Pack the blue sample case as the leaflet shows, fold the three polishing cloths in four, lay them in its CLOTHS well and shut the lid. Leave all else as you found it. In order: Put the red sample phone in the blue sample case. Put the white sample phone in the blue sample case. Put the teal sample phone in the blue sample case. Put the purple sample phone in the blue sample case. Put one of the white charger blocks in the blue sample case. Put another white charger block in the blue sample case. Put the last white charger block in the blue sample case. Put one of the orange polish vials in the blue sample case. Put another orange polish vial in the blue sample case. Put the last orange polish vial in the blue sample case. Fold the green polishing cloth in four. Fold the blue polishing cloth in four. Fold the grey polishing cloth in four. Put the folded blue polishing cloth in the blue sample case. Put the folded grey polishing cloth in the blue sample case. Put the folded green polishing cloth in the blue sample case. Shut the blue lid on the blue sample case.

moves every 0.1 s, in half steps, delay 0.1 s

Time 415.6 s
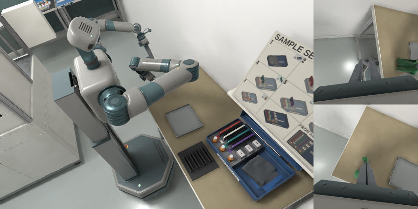C550 R457736490531593520562497422003e511667438 L447741573530589467536457417023e346655585

R541470486500510500500e525438477
R545468486500510500500e523438475
R545468486500510500500e526452469
R543468488500510500500e522472469
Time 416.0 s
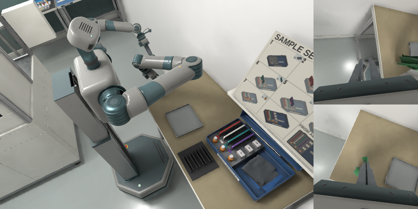C550 R464731488532593519558497418003e515659434 L447741573530589467536457417023e346655585

R537472488500508500500e519480473 Le504504500
R528478491500506498500
R520486493500504498500
hold
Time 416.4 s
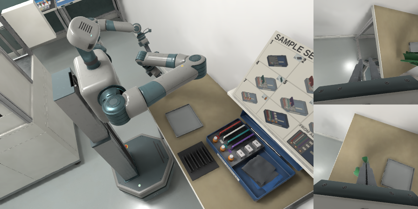C550 R471727487533593517554497416003e519655429 L447741573530589467536457417023e346656585

R504494496
hold
hold
hold
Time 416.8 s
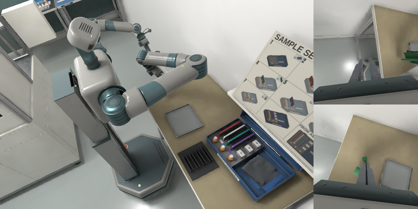C550 R472726486534593517553496415003e519654428 L447741573530589467536457417023e346656584

hold
hold
hold
hold
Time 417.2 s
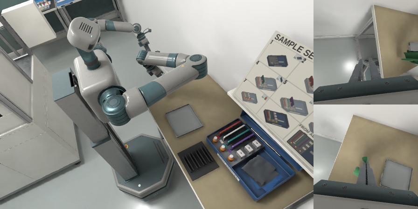C550 R472726486534593517553496415003e519654428 L447741573530589467536457417023e346656584

hold
hold
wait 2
R508496490502502500500
R517494481
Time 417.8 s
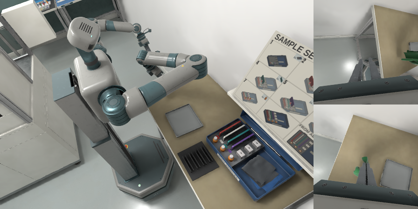C550 R472726486534593517553496415003e519654428 L447741573530589467536457417023e346656584

R534490468
R546486454502502500500
R561482441502504500500
R571480434
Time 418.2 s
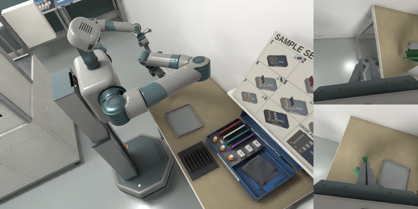C550 R477725482534593517552497415003e523653421 L447741573530589467536457417023e346656584

R578480428502506498500e539478394
R578480428
R578480428502506498500
R578478428
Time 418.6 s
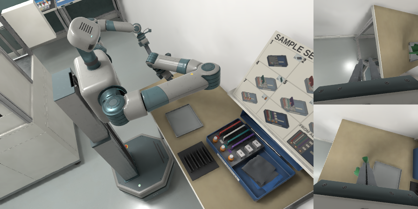C550 R490721471534592518550498413003e530650403 L447741573530589467536457417023e346656584

R578478426502506500500
R580478426
R580478426502506498500e508484372
R578480426e500482378
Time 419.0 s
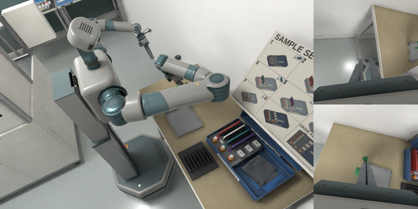C550 R504718459535592518547499412003e534648382 L447741573530589467536457417023e346656584

R574482424502504498500
R568484419502504498500
R561486411
R553490405502502496500
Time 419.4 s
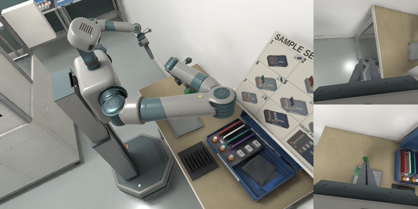C550 R517715447536591518546500411003e534645360 L447741573530589467536457417023e346656584

R547494400e466498372
R545494400
R545494400500500496500
R545494400
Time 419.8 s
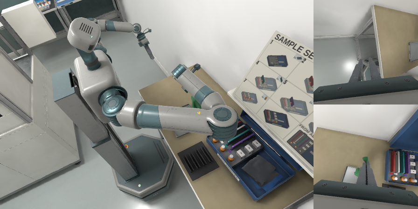C550 R526714430538591519545500411003e528645337 L447741573530589467536457417023e346656584

R545496398
R545494398502502498500
R545494398502502496500e427506390
R543494400e425508396
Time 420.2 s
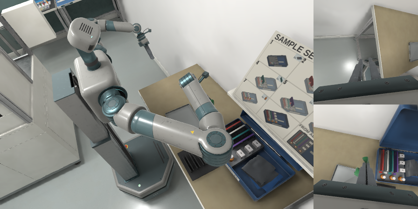C550 R534713414539590519545500411003e518647316 L447741573530589467536457417023e346656584

R543496400500500496500e423506404
R543498398498500496500
R545500398496500494500
R545498398496500494500
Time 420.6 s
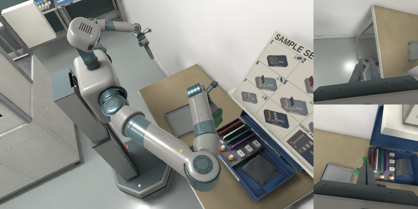C550 R542713397540589520545500411003e505648299 L447741573530589467536457417023e346656584

R545498398494500494500
R545500398494500494500
R543500398494502494500
R543502398494502494500
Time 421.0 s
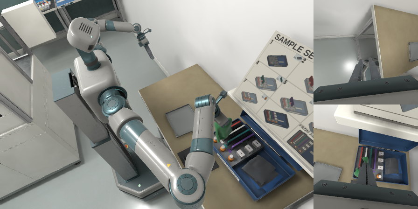C550 R550713379543588518545496411003e492650287 L447741573530589467536457417023e346656584

R543500398494500494500
R545500398494500494500
R545500398494500494500
R545500398494500492500
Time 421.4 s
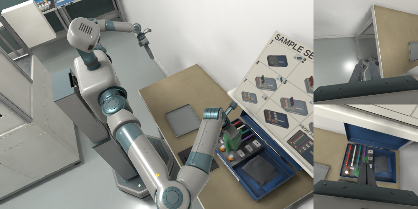C550 R558713362546587515545492411003e482652280 L447741573530589467536457417023e346656585

R545502398492500492500
R547504400492502492500
R553506403490502494500
R557510407488502493500
